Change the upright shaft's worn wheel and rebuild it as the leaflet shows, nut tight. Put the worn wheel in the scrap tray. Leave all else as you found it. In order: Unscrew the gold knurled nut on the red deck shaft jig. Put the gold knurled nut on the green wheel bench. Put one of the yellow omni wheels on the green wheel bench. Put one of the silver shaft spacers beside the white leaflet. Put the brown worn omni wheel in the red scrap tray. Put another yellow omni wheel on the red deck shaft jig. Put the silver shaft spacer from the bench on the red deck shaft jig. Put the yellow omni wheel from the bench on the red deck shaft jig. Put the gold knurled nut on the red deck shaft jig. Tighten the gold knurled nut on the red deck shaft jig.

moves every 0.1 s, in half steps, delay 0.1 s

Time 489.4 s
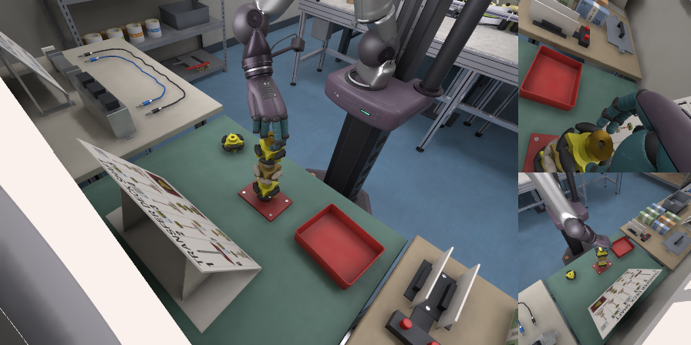C548 R506603370501600500517500401044t515517624i524576626m506577625r490540565l479539558e554502448

R500498504500612502500l500500501
R502498504500598502500
R502498502500584502500
R502496500500572502500
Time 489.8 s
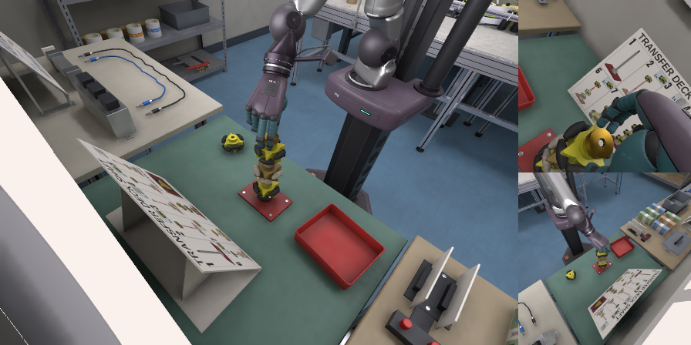C548 R506604371501600501454501411044t515517624i524576626m506577625r490540566l479539560e568498444

R502496500500564502500
R502496500500560502500
R502498502500558502500e547500461
R500498502500560502500
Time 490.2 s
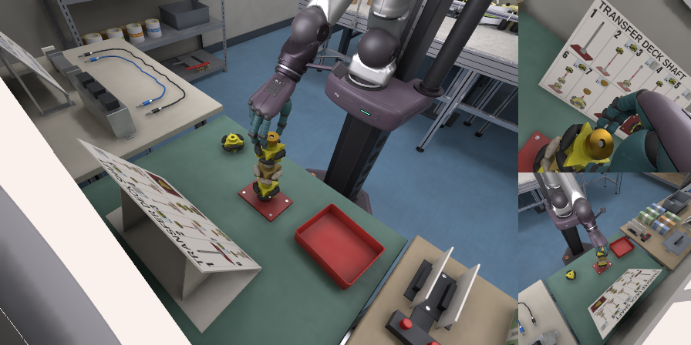C548 R506603371501600500428501430044t515517624i524576626m506577625r490540566l479539560e575497439

R500498502500564502500
R500496502500566500500
R500496502500568502500
R498496502500584502500
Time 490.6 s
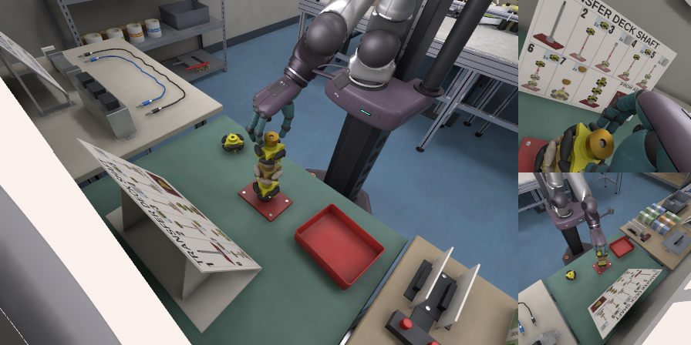C548 R507603371501600500409501459044t515517624i524576626m506577625r490540566l479539560e582498432

R498498502500606502500
R500498502500628502500
R502498502500638500500
R502498502500644500500
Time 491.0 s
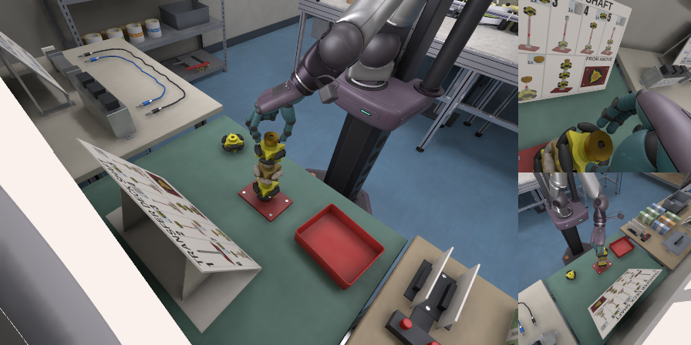C548 R506603371500600500402500522044t515517624i524576626m506577625r490540566l479539560e590504415

R504500502500644498500
R504502502500644498500
R504502502500644498500
R504504500500644496500
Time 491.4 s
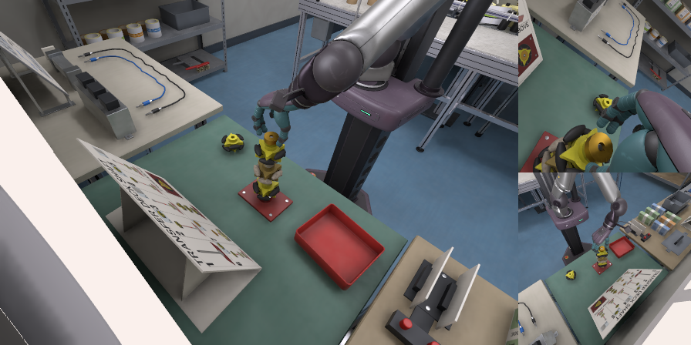C548 R506603371499600499449500586044t515517624i524576626m506577625r490540566l479539560e587517396

R504504500500644496500
R502504502500616496500
R502502502500572496500
R502500504498532496500
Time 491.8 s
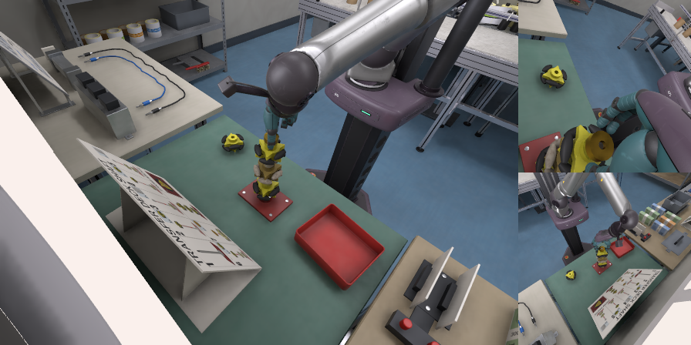C548 R506603371498600501520500598044t515517624i524576626m506577625r490540566l479539560e576527387

hold
hold
R500500502
Rt500505500i500494500m500495500
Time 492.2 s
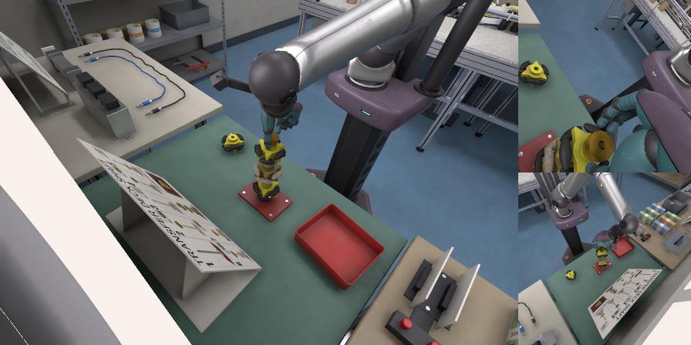C548 R507603371500600500528500596044t515517624i524576626m506577625r490540566l479539560e575528387

R500500502500498498500
R500502502500496498500i500494500m500495500
Rt500504500i500494500m500495500
R498500502498496500500i500494500m500495500
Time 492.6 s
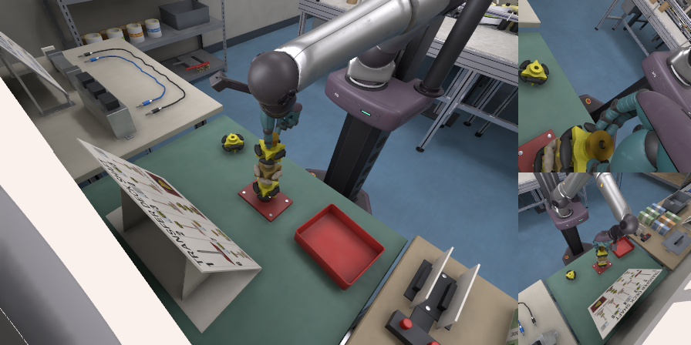C548 R507603371501600500527500596034t515521624i524570626m506572625r490540566l479539560e574528387

R500500504498496500500t500504500i500499500m500495500
Rt500506499i499495499m500497499
R500500502500496500500t502518495i498488496m500491496r500500497l500501498
R500500502500496500500t503529490i498483494m500487494l501500497
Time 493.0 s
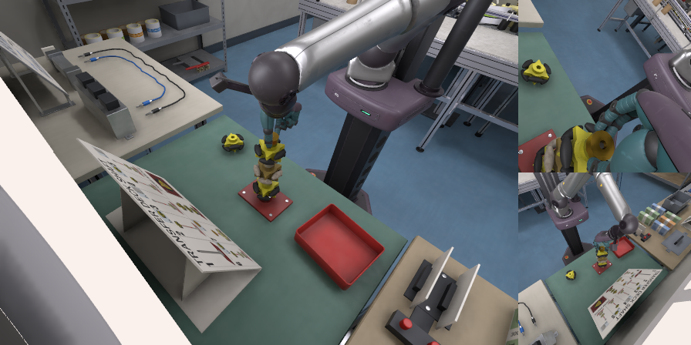C548 R507603371501600500525500597029t515524624i524568626m506568626r490540566l479539560e575527387

Rt502523493i498487496m500489496r500500497l501500497
R500498502500486500500r500500497l501501498
R500498502498448500500i498487496r500500497l501500498
R500498502498406502500t502523493m499489496r500500497l500500498
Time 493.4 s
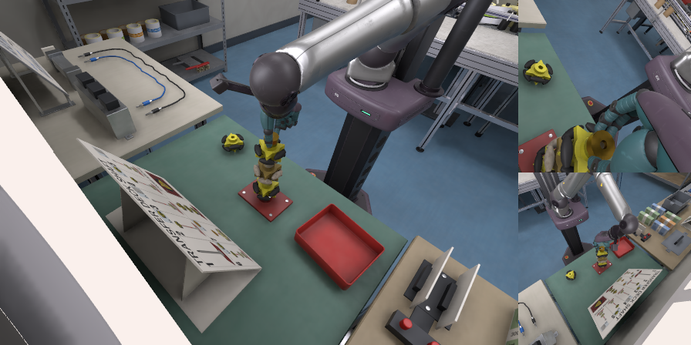C548 R506604371501600500520500598027t515525624i523567625m506567625r490540562l479540556e576526388

R500498502498376502500t502524492r500500497l500500498
R500498504500362502500t502527491i498485496m500487495l500500498
R500496504500358502500t502530489i498484495m500485494r500501497l500501498
R500496504500356502500t502531489i498484495l500501498
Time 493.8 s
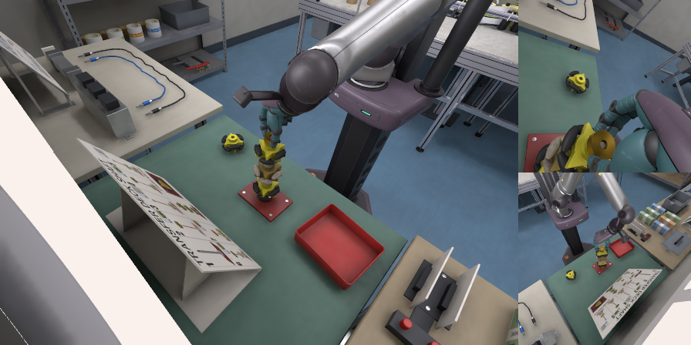C548 R506603371501600499456501590026t516525624i524566625m506567625r490540559l479540553e588515398

R500498504500356502500t502531488
R500498504500356502500t502532488i497485495r500501499l500501499
R500498504500356502500
R500498504498360502500
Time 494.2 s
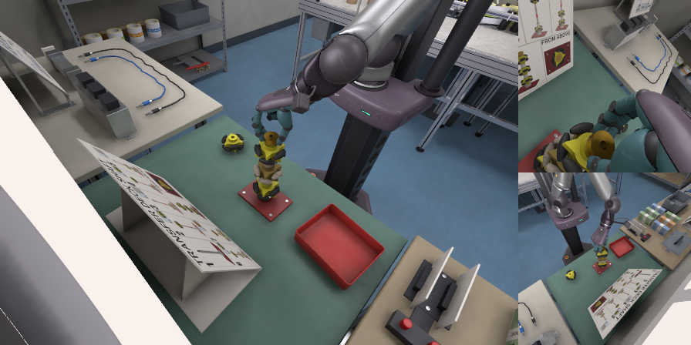C548 R506603370501600500408501539025t516525624i525565625m506566625r490541557l478541552e590506412

R500498504498382502500r499501499
R500498504498406502500
R500498504498426502500
R500498504498432502500
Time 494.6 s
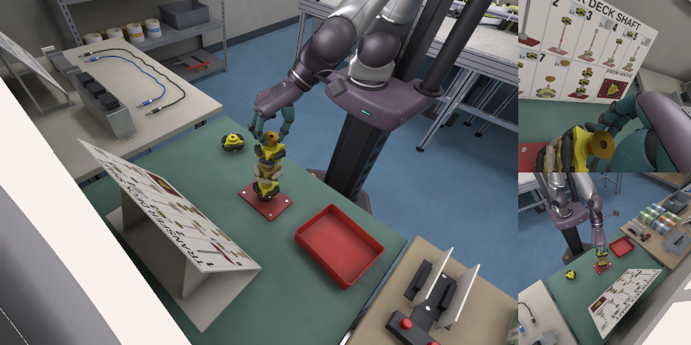C548 R506603370501600500404501471025t517525624i524565625m505566625r490542556l478542551e584499429

R500498504498436500500t500531488r500501500
R498498506498438500500e453496547
R498498506498440500500
R498498504498440502500
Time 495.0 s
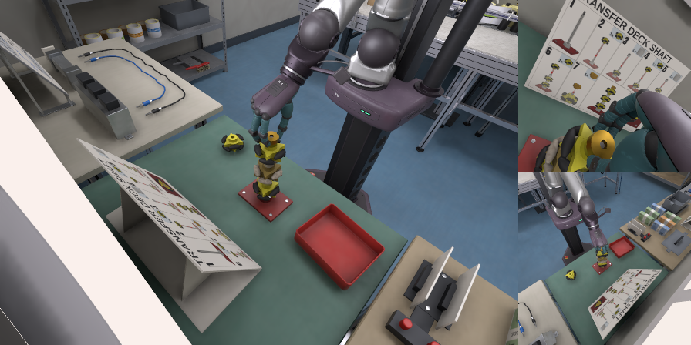C548 R507603370501600500424501435025t517526624i524566625m505567625r490543556l478542551e575497439

R498498504498440502500e451504537
R498498504498428500500
R498498504498416500500t499531488
R498498504498402498500
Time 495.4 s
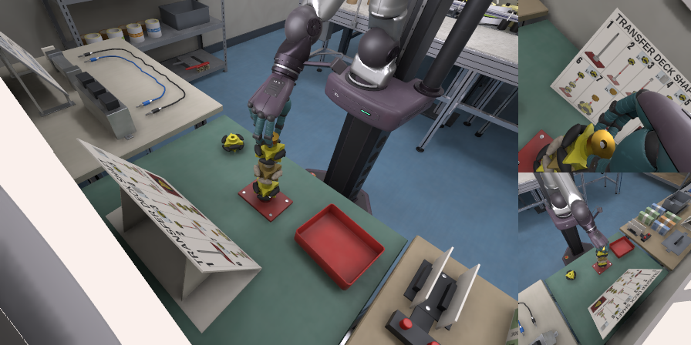C548 R507603370500600501448501415025t517526624i524566625m505567625r490543556l478542551e569498443

R498498502496384500500
R498498502496370498500
R498498502496362498500
R498498502496358498500
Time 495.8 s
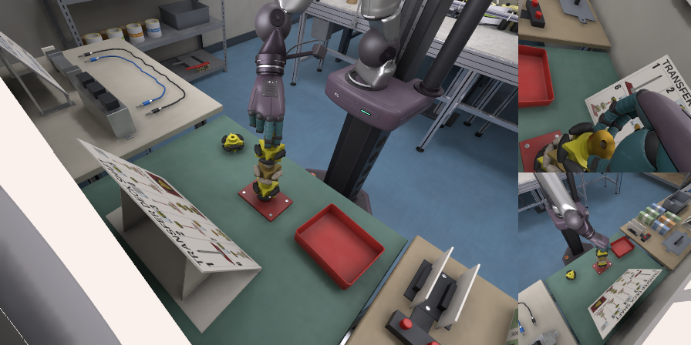C548 R507603370500600501516500401025t516526624i524566625m505567625r490543556l478542551e550504447

R498498502498356500500t498531488e391570465
R498498502498356500500
R498498502500356500500
R498498502500358500500
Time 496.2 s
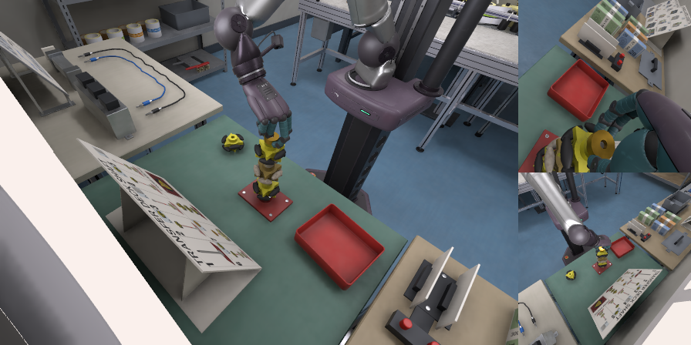C548 R507603371500600499576500435025t516526624i524566625m505567625r490543556l478542551e537512443

R498498502500358500500
R500498500500368498500
R500498500502406498500
R500498500502448498500
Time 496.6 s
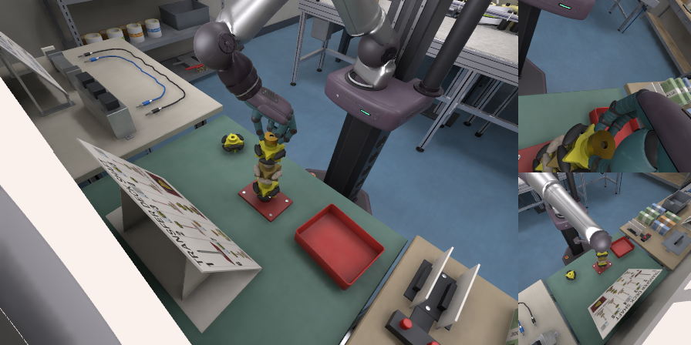C548 R507603371500600499600500509025t515526624i524566625m505568625r490543556l478542551e527523433

hold
hold
hold
Rt500528490m500485494
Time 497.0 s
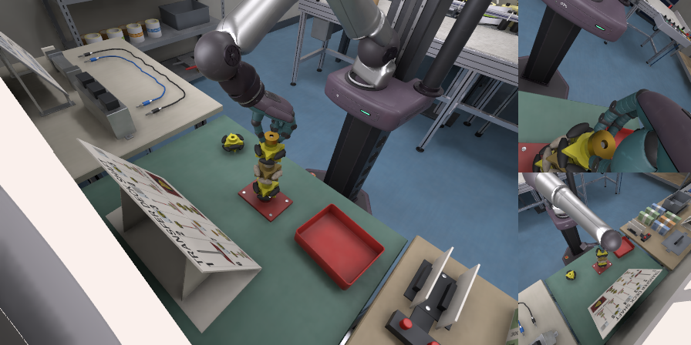C548 R506603371501600499595499531025t514526624i524566625m505568625r490543556l478542551e526525429

Rt500514496i499493498m500493497
R502498500500502500500t500499500i500501500m500500501
R502498500500504500500t500498500i500502500m500502500
R502498500500512500500t499496500i500504500m500504500
R502498500500548500500t500491500i499509500m500509499r500499502l500499501
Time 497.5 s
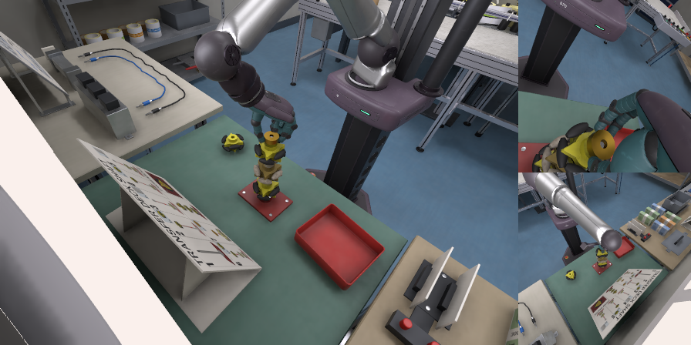C548 R507603371501600499595499530030t515524624i525568626m505570626r490543556l478542551e526525429

R500498502500590500500i499510500r500497503l501497503
R500498504500624500500t501496500i499506500m501503500r500498506l501498505
R500498504500640500500i500501499r500499504
R500498502500644498500r500500503e568428564
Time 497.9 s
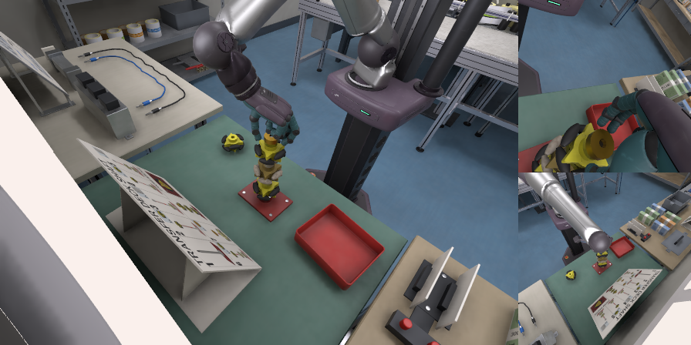C548 R507603370500600500598500482046t515516624i524578626m506577625r490540561l479539555e528521435

R500498502500646498500i500499500r500500502l500500502
R498498504500646498500r500500502
R498498504500646500500r500500502l500500502
R498498506500646500500r500500502
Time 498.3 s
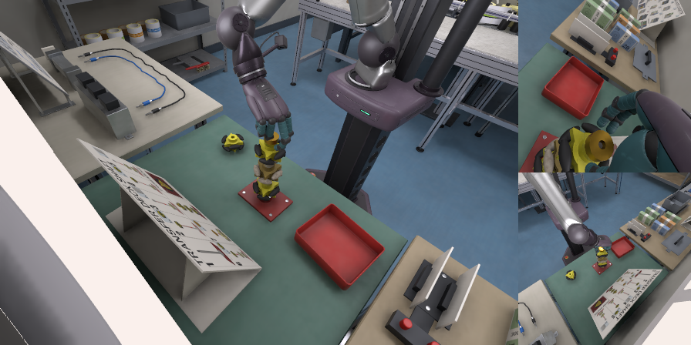C548 R506603370501600500546500411045t515517624i524577625m506576625r490540564l478539558e544507446

R500498504500644500500r500500502l500500502
R500498504500630500500
R500498504500614500500
R500498504500600502500
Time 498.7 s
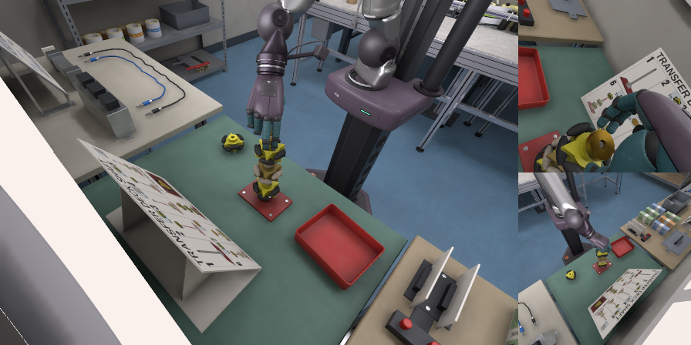C548 R506603370502600501473501404045t515517624i524577625m506576625r490540566l478539560e562499446

R500498504500586502500
R502496502498574502500
R500496502498566502500
R500496502500560502500
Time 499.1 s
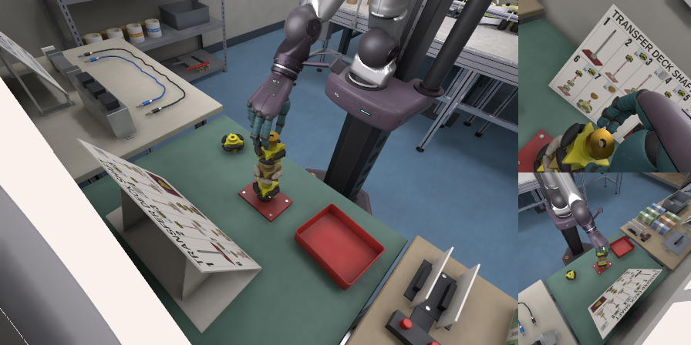C548 R506603371502600500437501422045t515517624i524577625m506576625r490540566l478539560e570497442

R502498502500560502500e549500459
R502498502500562500500
R500498502500566500500
R498496502500568500500
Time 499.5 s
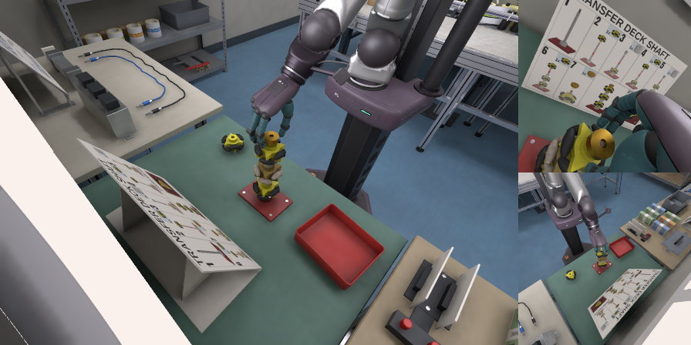C548 R507603371502600499412501452045t515517624i524577625m506576625r490540566l478539560e581497434

R498496502502572502500
R500496502502592502500
R500498502502614502500e541536405
R500498502502632502500
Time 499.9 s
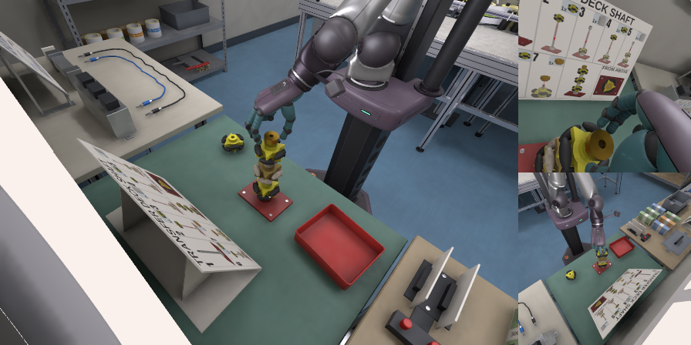C548 R506603371501600500400501498045t515517624i524577625m506576625r490540566l478539560e588501422

R500498502500640502500
R502498502500644500500
R504500502500644498500
R504502502500644496500
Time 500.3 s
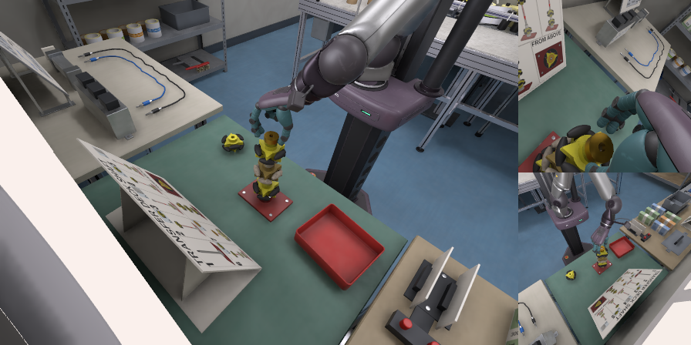C548 R506603371500600499422500563045t515517624i524577625m506576625r490540566l478539560e590508408

R504504502500644496500
R504504500500644496500
R504502500500640496500
R502502502500604496500
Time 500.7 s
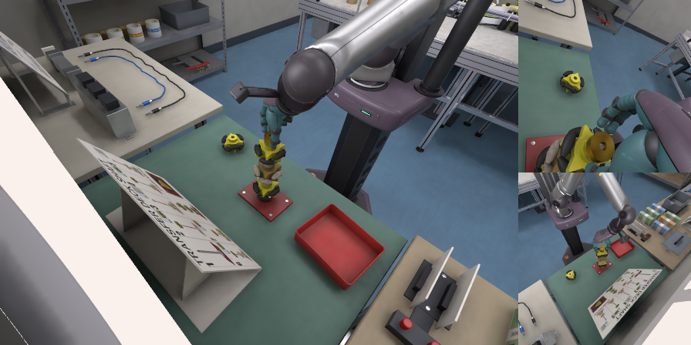C548 R506603371499600500502501600045t515517624i524577625m506576625r490540566l478539560e580524389

R502502502
hold
R502500502498506496500
hold
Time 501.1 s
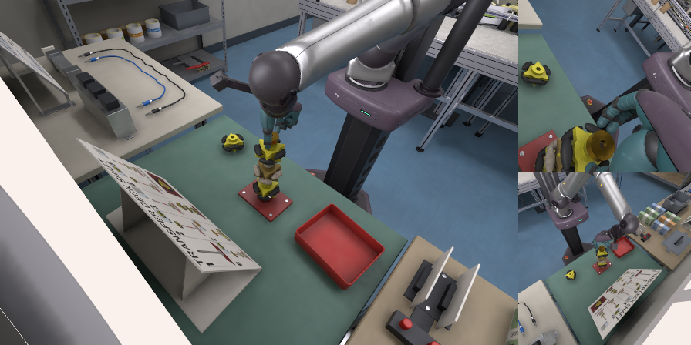C548 R507603371500600500527500596045t515517624i524577625m506576625r490540566l478539560e575527387

hold
hold
R500500504500500500500t500504500i500495500m500495500
hold
